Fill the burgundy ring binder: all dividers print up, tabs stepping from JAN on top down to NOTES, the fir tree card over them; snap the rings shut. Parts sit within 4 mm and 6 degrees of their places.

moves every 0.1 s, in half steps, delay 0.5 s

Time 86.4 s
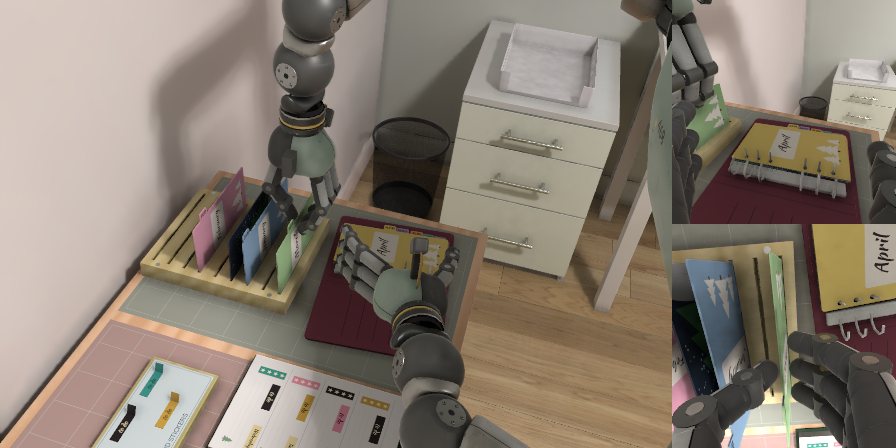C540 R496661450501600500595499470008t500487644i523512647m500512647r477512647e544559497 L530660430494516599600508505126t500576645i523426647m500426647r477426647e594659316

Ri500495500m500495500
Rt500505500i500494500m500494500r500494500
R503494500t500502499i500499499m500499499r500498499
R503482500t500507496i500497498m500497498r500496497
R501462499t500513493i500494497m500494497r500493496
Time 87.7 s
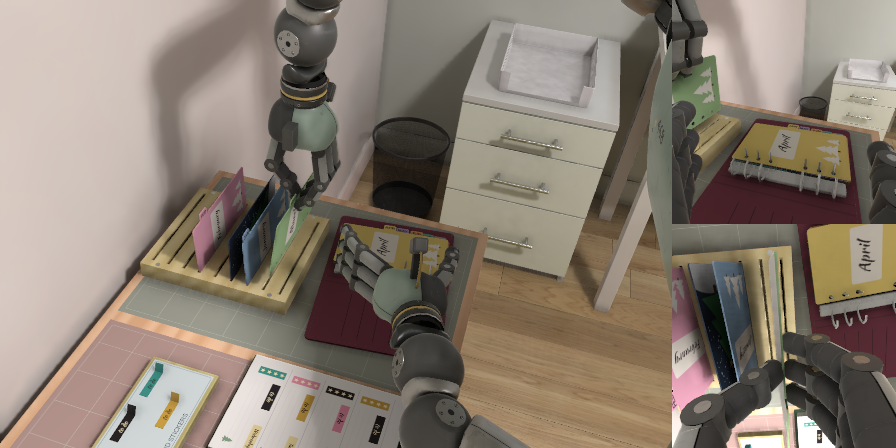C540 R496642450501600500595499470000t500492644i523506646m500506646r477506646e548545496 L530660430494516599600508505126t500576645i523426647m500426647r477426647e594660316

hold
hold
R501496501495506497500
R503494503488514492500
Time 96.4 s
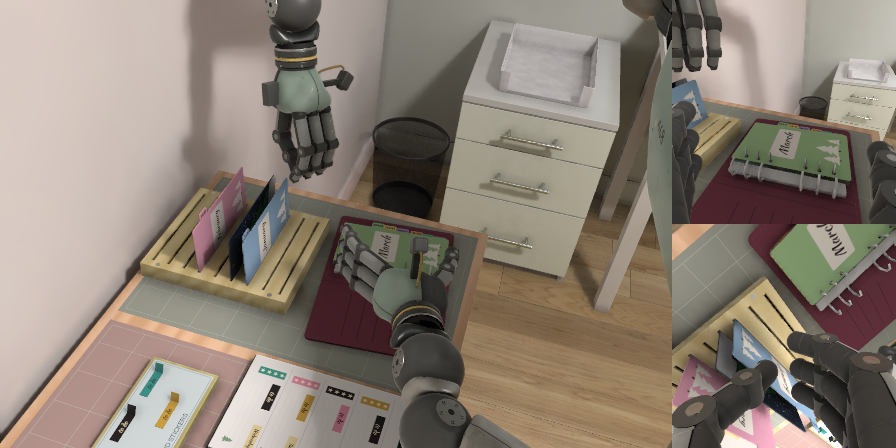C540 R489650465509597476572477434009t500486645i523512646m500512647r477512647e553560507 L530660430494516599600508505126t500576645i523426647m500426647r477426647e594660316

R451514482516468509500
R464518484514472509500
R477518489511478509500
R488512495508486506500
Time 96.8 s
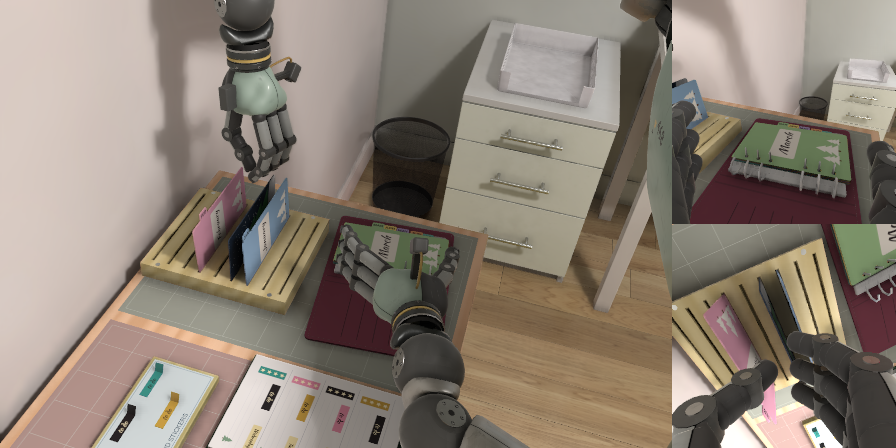C540 R476649462506599488585488449009t500486645i523512646m500512647r477512647e541556490 L530660430494516599600508505126t500576645i523426647m500426647r477426647e594660316

hold
hold
hold
hold
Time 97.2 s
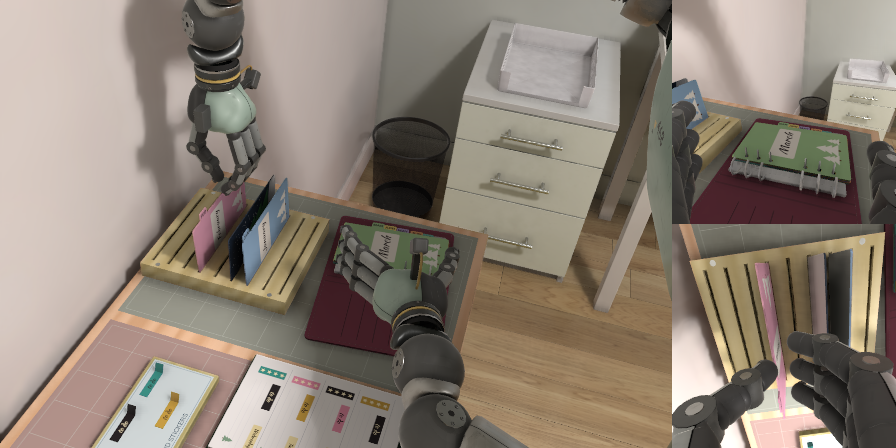C540 R467653459502600499595498468009t500486645i523512646m500512647r477512647e535557479 L529660430494516599600508505126t500576645i523426647m500426647r477426647e594660316

hold
hold
R503500500
hold
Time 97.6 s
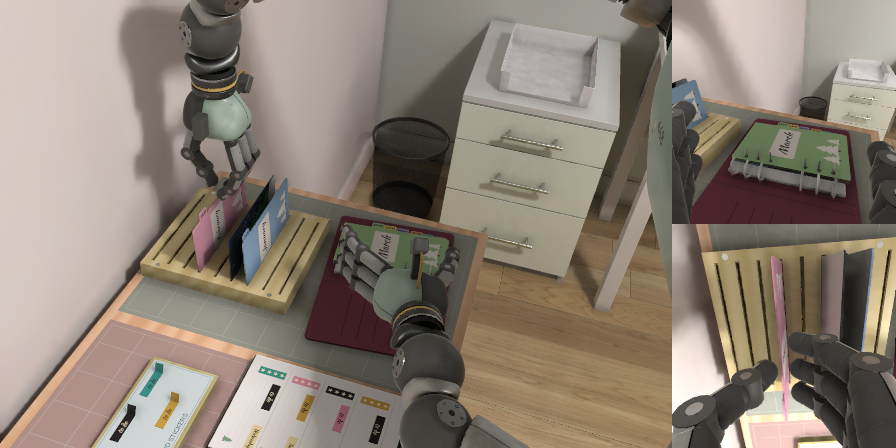C540 R466654459501600501595499470009t500486645i523512646m500512647r477512647e534558478 L530660430494516599600508505126t500576645i523426647m500426647r477426647e594660316

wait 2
R500510500
R499522501
R500526500
R503524500
R506520500
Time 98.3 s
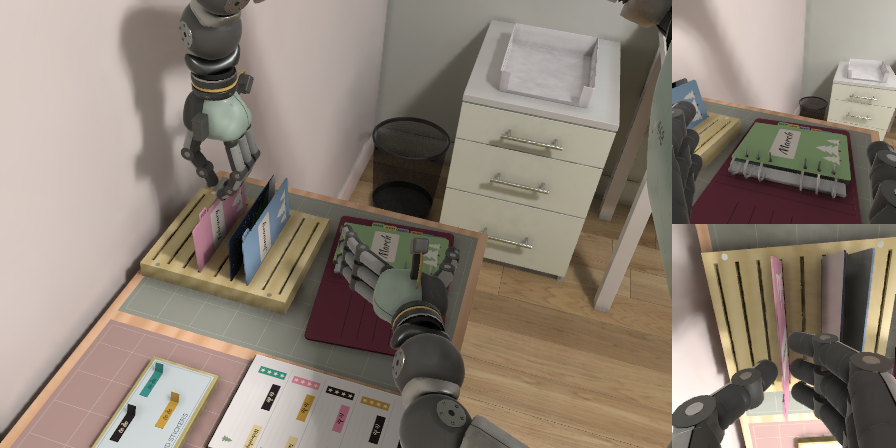C540 R466654459501600501595500470009t500486645i523512646m500512647r477512647e534558478 L530660430494516599600508505126t500576645i523426647m500426647r477426647e594660316

R506512500
R504506499
hold
hold
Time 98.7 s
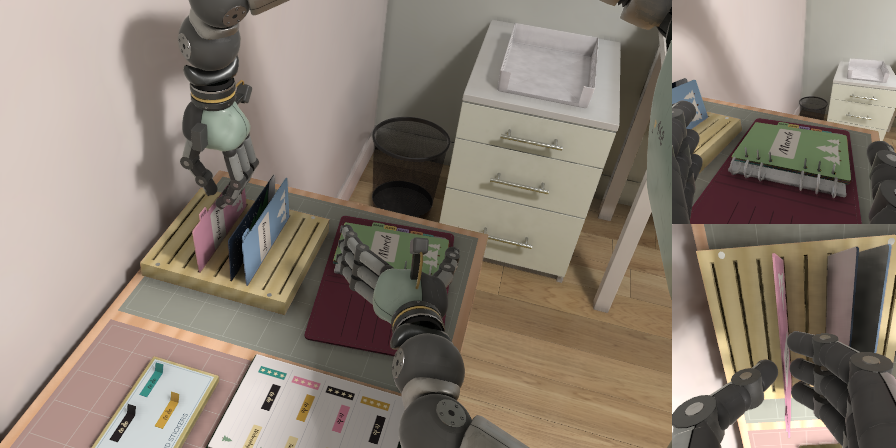C540 R466660460501600501595499470009t500486645i523512646m500512647r477512647e533561477 L530660430494516599600508505126t500576645i523426647m500426647r477426647e594660316

hold
Rt500503500i500497500m500497500r500496500
Rt500504500i500496500m500495500r500494500
Rt500504500i500496500m500495500
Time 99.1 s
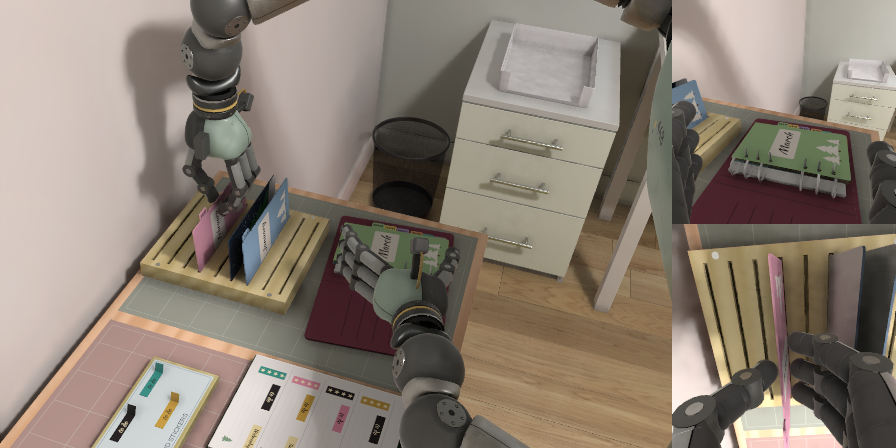C540 R466662460501600501595499470009t500486645i523512646m500512647r477512647e533562477 L530660430494516599600508505126t500576645i523426647m500426647r477426647e594660316

Rt500504500i500495500m500495500r500495500
Rt500504500i500495500m500495500
Rt500502500i500499500m500499500r500498499
Rt500508496i500498498m500497498r500495497
Rt500513493i500495497m500494497r500493496
R501490499t500515492i500493496m500493496r500492496
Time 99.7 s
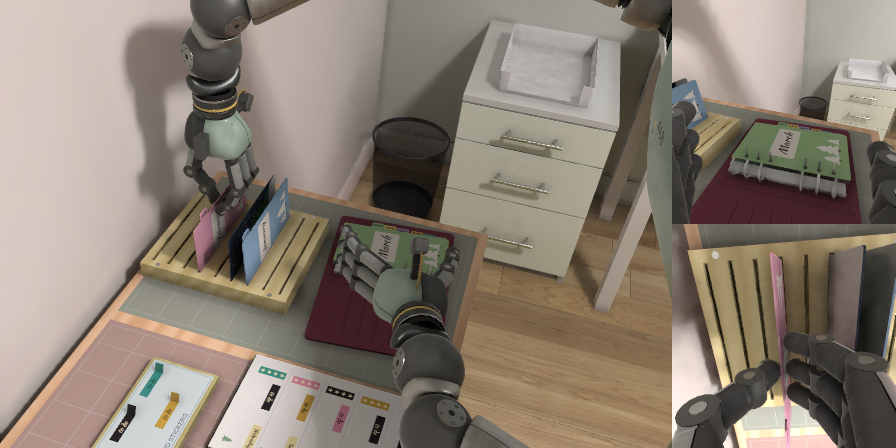C540 R466662460501600501595499470000t500489645i523508647m500507647r477507647e533562477 L530660430494516599600508505126t500576645i523426647m500426647r477426647e594660316

R501474499i500493497m500492497r500491497
R503446500
R503418500r500491496
R503402497
R506400497
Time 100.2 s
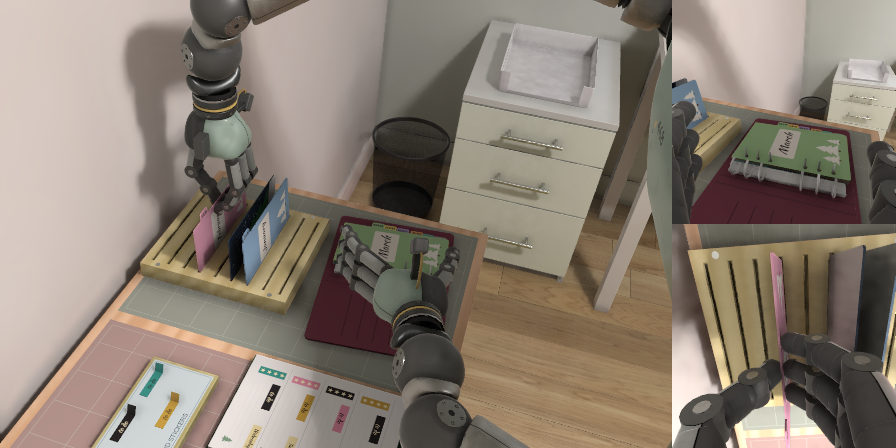C540 R466662460501600501595499470000t500491644i523506646m500506646r477506646e533562477 L530660430494516599600508505126t500576645i523426647m500426647r477426647e594660316

R504426499
R503464500
hold
hold
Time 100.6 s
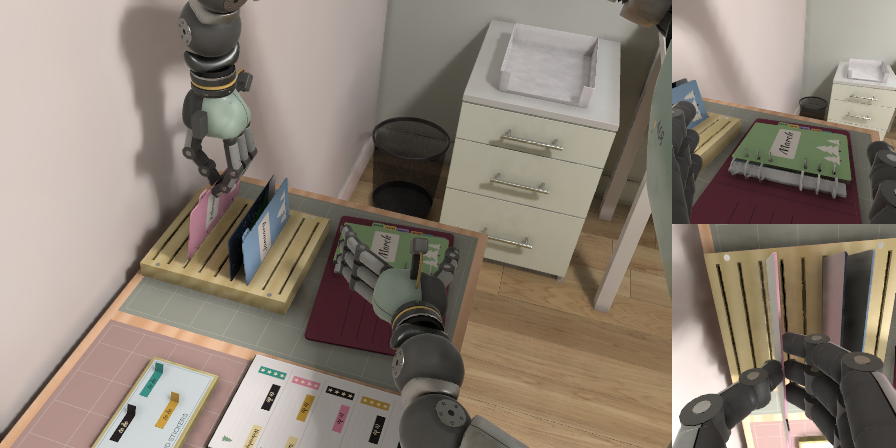C540 R466645459500600500595500470000t500492644i523506646m500506646r477505646e536553478 L530660430494516599600508505126t500576645i523426647m500426647r477426647e594660316

hold
R510488499493506495500
R519476497486514491500e507486502
R527468500481520490500e511478512
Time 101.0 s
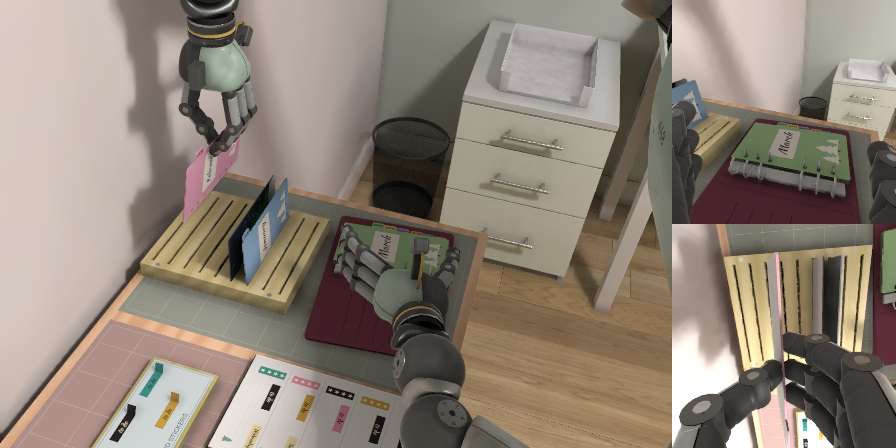C540 R466635459501600501595500470000t500492644i523506646m500506646r477505646e537548477 L530660430494516599600508505126t500576645i523426647m500426647r477426647e594660316

R534468502478524488500e516482523
R538476506477524486500
R541482506477524486500
R545492508477524486500e526504552
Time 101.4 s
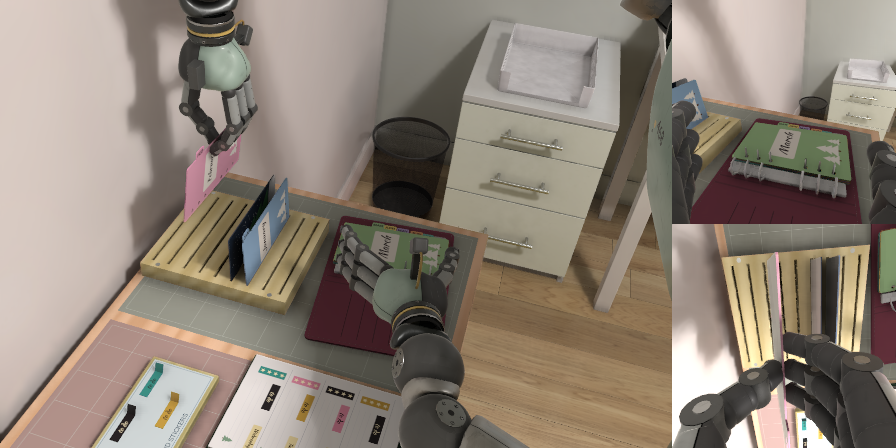C540 R468633459504600495594495466000t500492644i523506646m500506646r477505646e537546477 L530660430494516599600508505126t500576645i523426647m500426647r477426647e594660316

R550500511477524486500e531508558
R552504513477524486500
R553510514477524486500
R554516516477524486500
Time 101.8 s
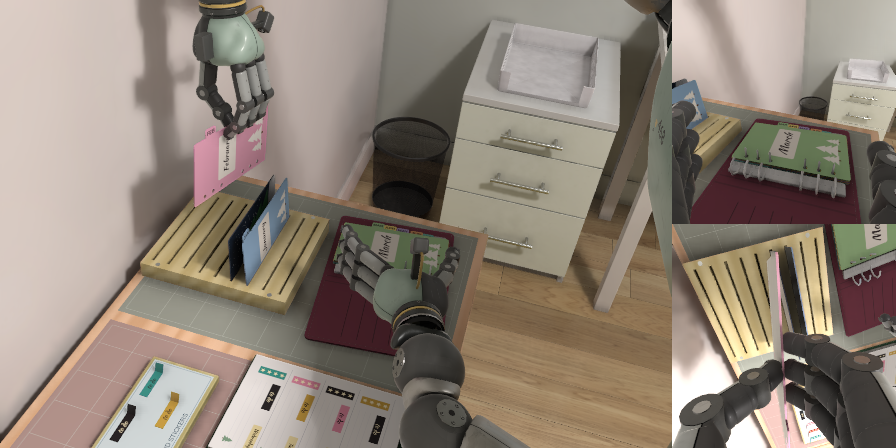C540 R474628460510597480586481453000t500492644i523506646m500506646r477505646e542544486 L530660430494516599600508505126t500576645i523426647m500426647r477426647e594659316

R556520514477524486500
R557526516477524486500
R560530516477526486500
R560534516477524486500
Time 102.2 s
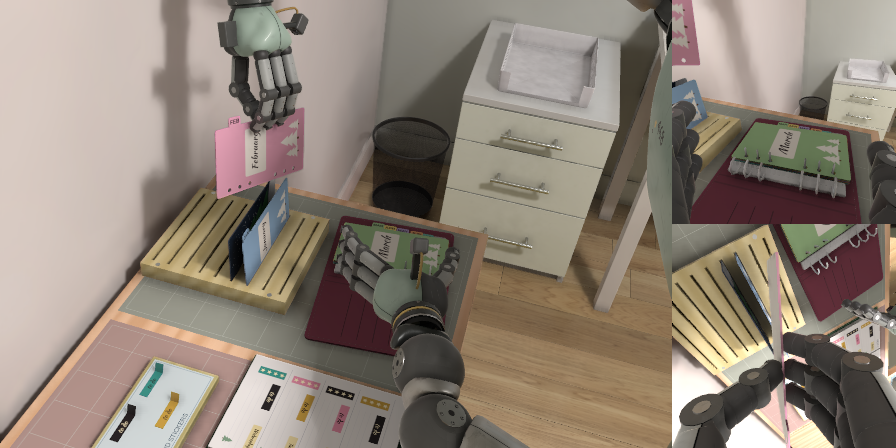C540 R485628462514591461573463443000t500492644i523506646m500506646r477505646e551548501 L530660430494516599600508505126t500576645i523426647m500426647r477426647e594660316

R559536514477524486500
R557540513477524486500
R559542514478524488500
R556542511478524488500
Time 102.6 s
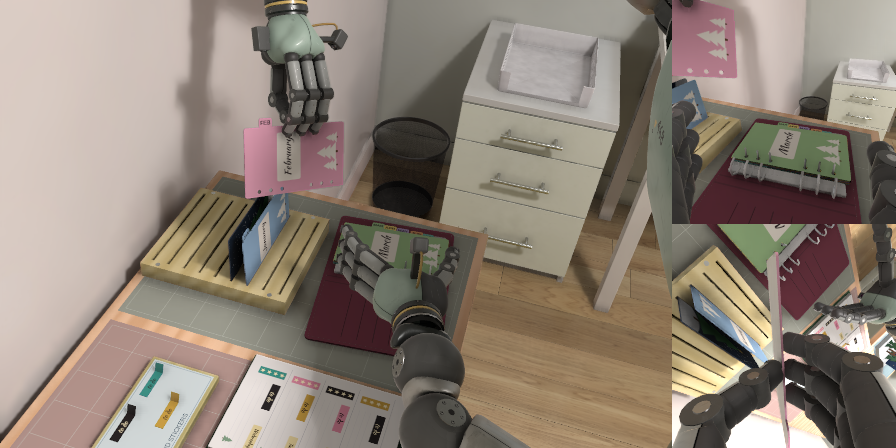C540 R498634465514579440555444438000t500492644i523506646m500506646r477505646e563559517 L530660430494516599600508505126t500576645i523426647m500426647r477426647e593660316

R555544510477524486500
R555546510477524486500
R552546507477524486500
R551546503477524486500
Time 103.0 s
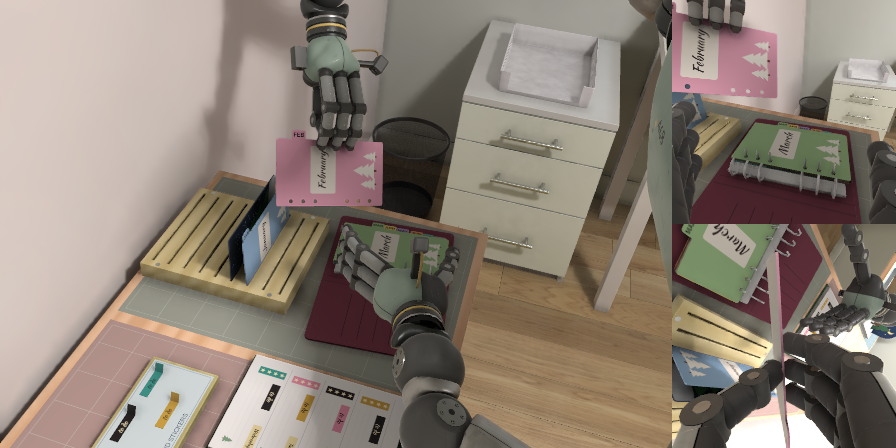C540 R509642468510568427539430440000t500492644i523506646m500506646r477505646e579571527 L530660430494516599600508505126t500576645i523426647m500426647r477426647e593660316

R548544503478524488500
R545544500478526488500
R540540496478524488500
R536534495481522488500i500492497m500492496r500493497
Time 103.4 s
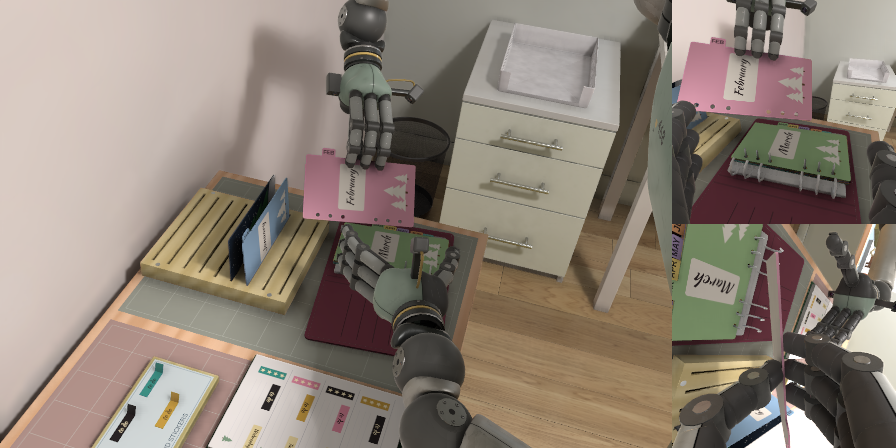C540 R521652470502553415520417448000t500492644i523506646m500506646r477505646e594580532 L530660430494516599600508505126t500576645i523426647m500426647r477426647e593660316

R524524494486516491500
R513512496493508495500
R506504497497504500500
hold
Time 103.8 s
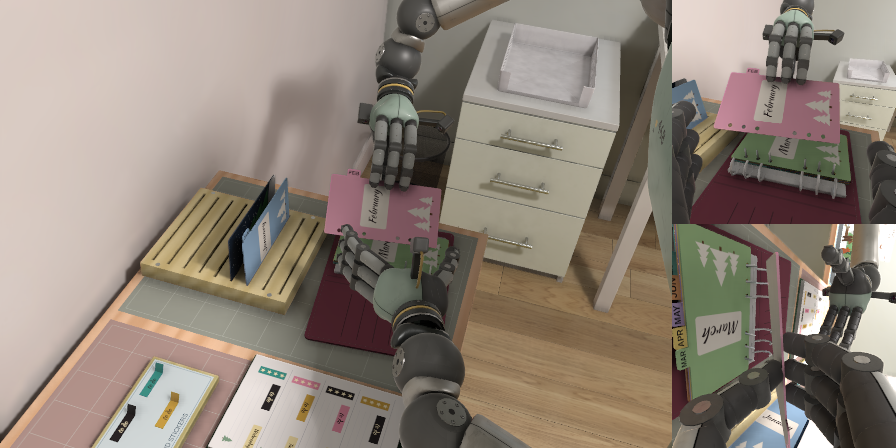C540 R532663471488536408501407463000t500492644i523506646m500506646r477505646e607586534 L530660430494516599600508505126t500576645i523426647m500426647r477426647e593660316

hold
hold
hold
R500498497
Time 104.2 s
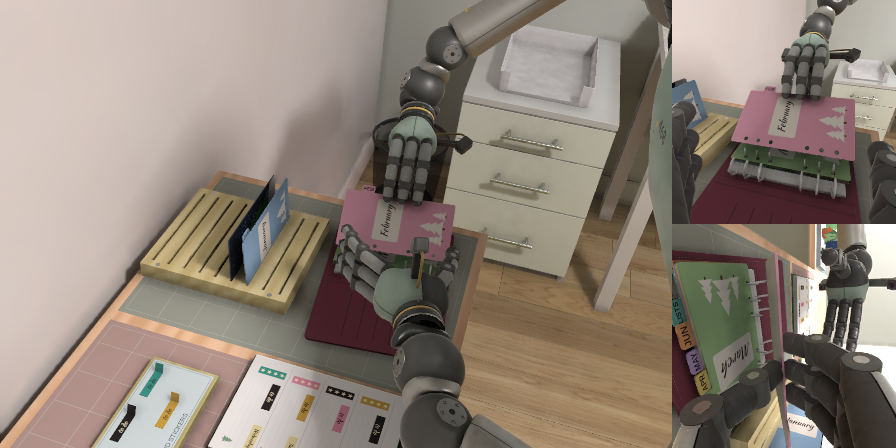C540 R535666470483531406494405470000t500491644i523506646m500505646r477505647e610588534 L530660430494516599600508505126t500576645i523426647m500426647r477426647e593660316

R499498496
hold
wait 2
R502504496
R502510496501498501500
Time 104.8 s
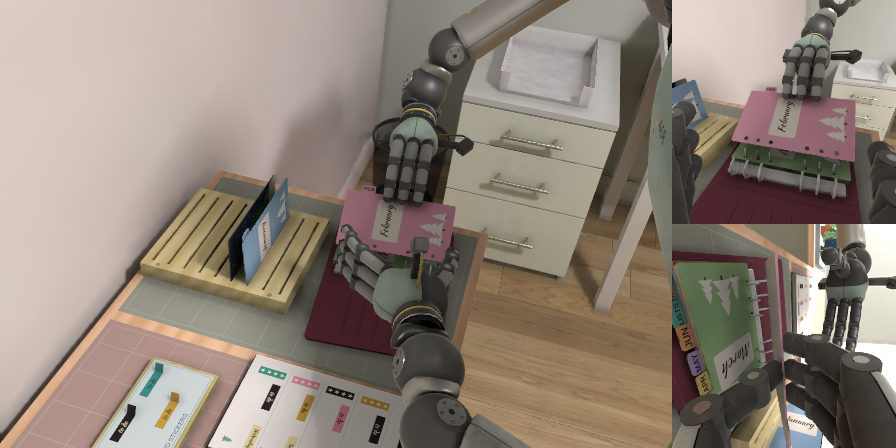C540 R535666470482530406494405470000t500491644i523506646m500505646r477505647e610588534 L530660430494516599600508505126t500576645i523426647m500426647r477426647e593660316

R502514493500498503500
R502514493499498501500
R502514496
R501512499
R503512497501500501500
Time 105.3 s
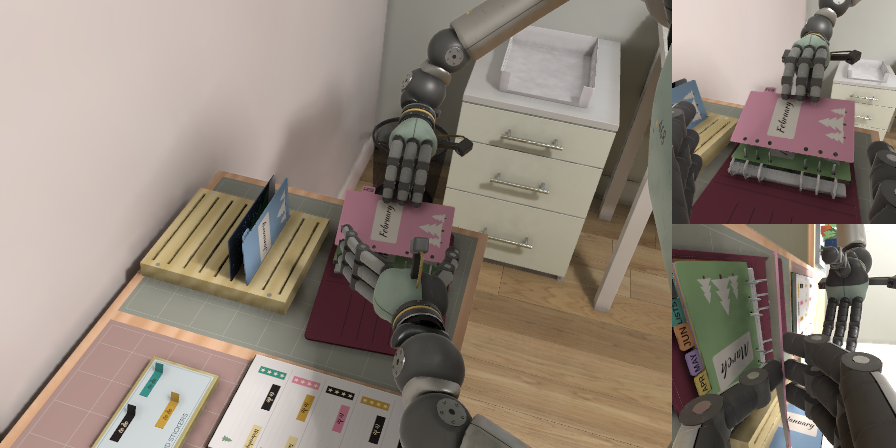C540 R535667470482531406494405470000t500491644i523506646m500505646r477505647e610589533 L530660430494516599600508505126t500576645i523426647m500426647r477426647e593660316

R501510499
R501504499
R501500499
hold
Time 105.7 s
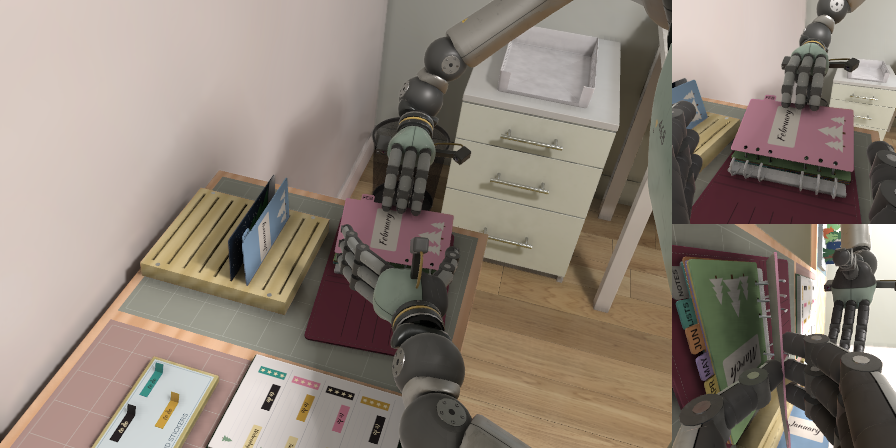C540 R535671469483530406495405470000t500491644i523506646m500505646r477505647e608591533 L530660430494516599600508505126t500576645i523426647m500426647r477426647e593660316

hold
Rt500507497i500496498m500496498r500496498
Rt500501500i500499500m500499500r500499500
Rt500499500i500501500m500501500r500501500
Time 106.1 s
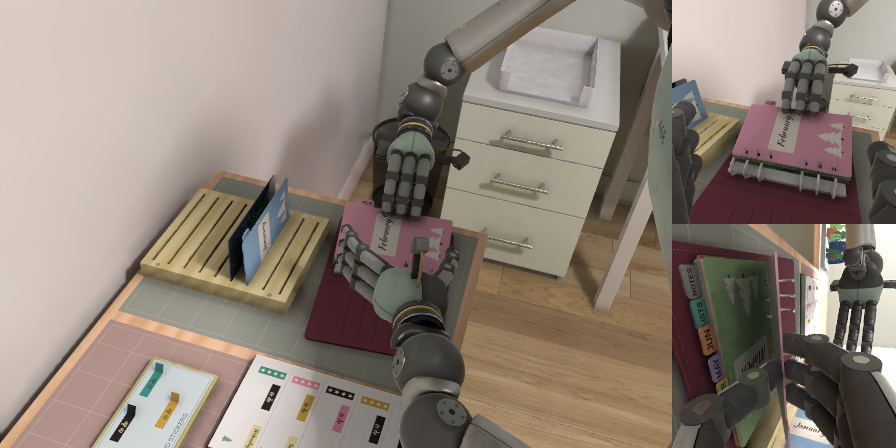C540 R535673469483530406496405470000t500491644i523506646m500505646r477505647e607591533 L530660430494516599600508505126t500576645i523426647m500426647r477426647e593660316

hold
Rt500499500i500501500m500501500r500501500
Ri500501500m500501500r500501500
Rt500497500i500503500m500503500r500503500
Rt500497499
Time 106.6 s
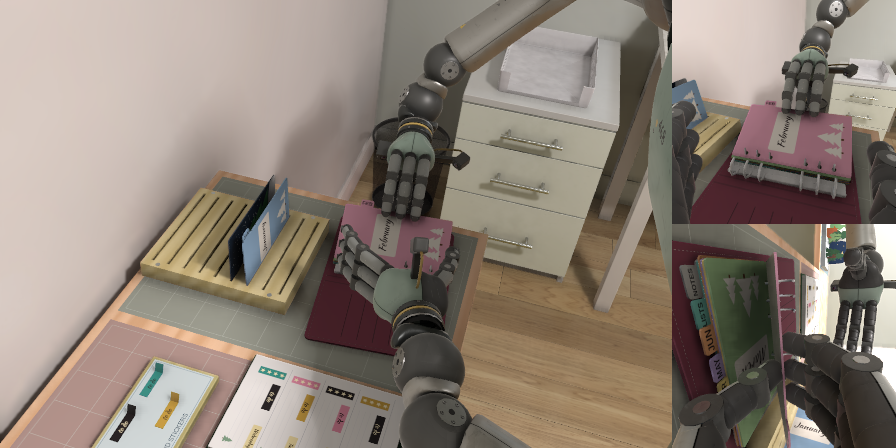C540 R535673469483530406496405470000t500490645i523507647m500507647r477506647e607591533 L530660430494516599600508505126t500576645i523426647m500426647r477426647e593660316

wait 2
R501500499504500499500
R501504499511500498500
R501508499520502495500
R500510497529502493500
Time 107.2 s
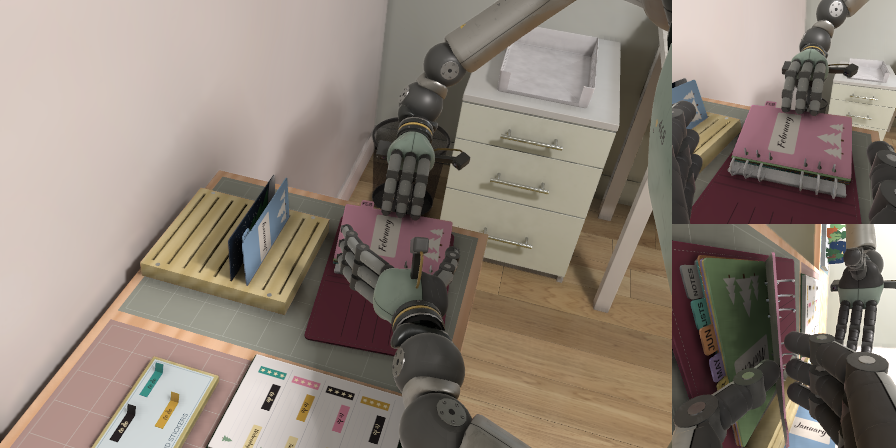C540 R535673469483530406496405470005t500487644i523510647m500510647r477509647e607591533 L530660430494516599600508505126t500576645i523426647m500426647r477426647e593660316

R501512499536502492500
R503512500539500492500
R503508506537500493500
R504500513537500493500
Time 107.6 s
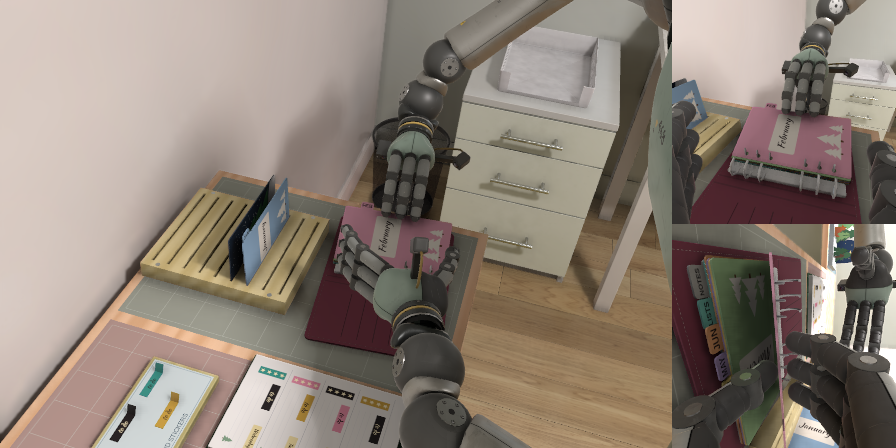C540 R535674469483538409494408462006t500486644i523511647m500510647r477509647e608590533 L530660430494516599600508505126t500576645i523426647m500426647r477426647e593660316

R502490514536496495500
R499482511528488499500i500501500m500501500r500501500
R493476504522478504500t500500501m500502500r500503500e472484499
R485470498519470507500
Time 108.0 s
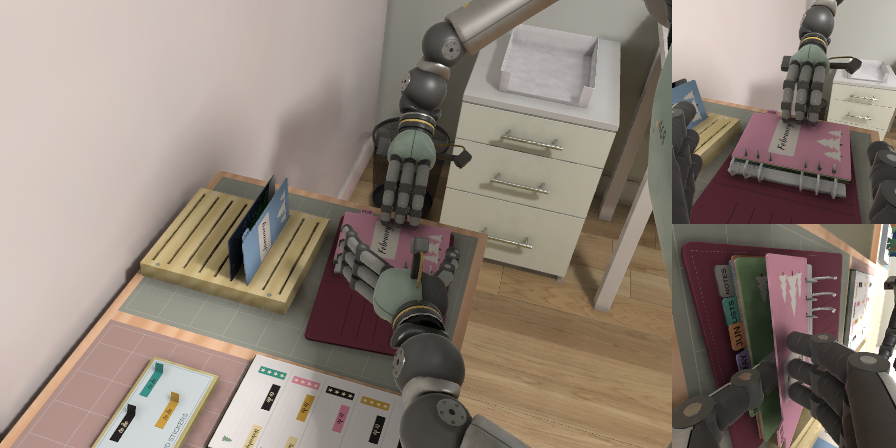C540 R535678471486565425488424436006t500486644i523511647m500510647r477509647e609586534 L530660430494516599600508505126t500576645i523426647m500426647r477426647e593660316

R475468490518468508500i500501500
R468466486516468509500
R461464481515466508500
R454466479515468508500
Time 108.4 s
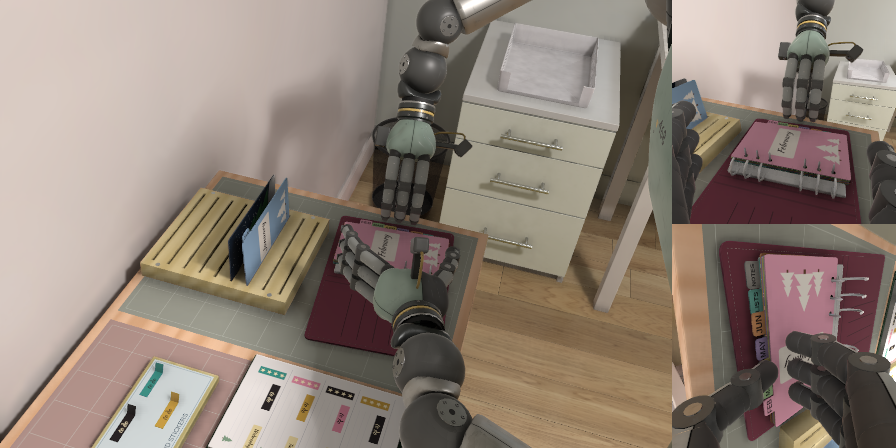C540 R535675473491578438495437422007t500486644i523511647m500511647r477510647e606583534 L530660430494516599600508505126t500576645i523426647m500426647r477426647e593660316

R447464477516468509500
R446464476516468509500
R442464471516466509500
R441468470515468508500
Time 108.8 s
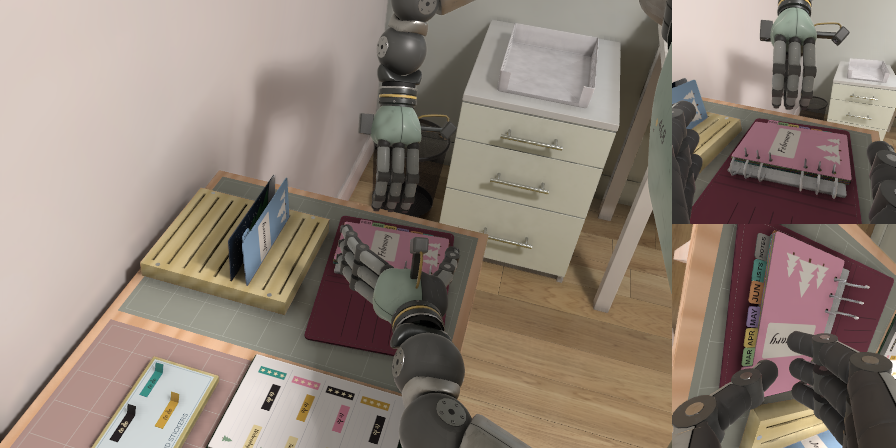C540 R528668471501585447518448417008t500486645i523512647m500512647r477512647e594580532 L530660430494516599600508505126t500576645i523426647m500426647r477426647e593659316

R441470470514468509500e419460455
R441472470515468511500e422446446
R441472470516468509500e423442438
R442476471516468509500e429446432
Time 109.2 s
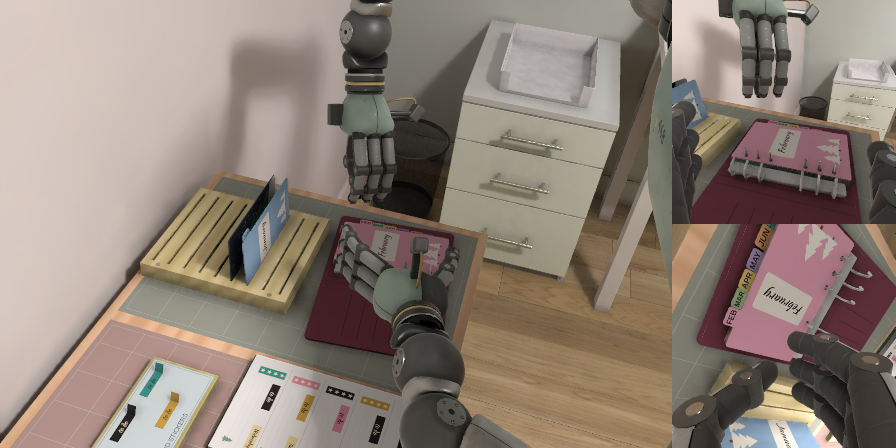C540 R516661467506591458543460419008t500486645i523512647m500512647r477512647e577577526 L530660430494516599600508505126t500576645i523426647m500426647r477426647e593659316

R446480473516466509500
R452484476516468509500
R455488476515468511500
R462494478515468511500
